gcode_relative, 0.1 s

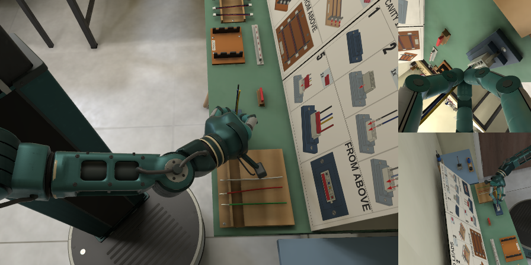R 164 353 843, -35 70 -62, -64 -66 -39, 1, tips 0 -9 152, 7 4 152, -8 5 153. Base. Camera 362 77 1409, -36 30 -88, 71 70 -5

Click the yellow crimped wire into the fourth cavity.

G91 G1 X0.0 Y0.0 Z0.0 A0.0 B0.0 C0.0 S0.3
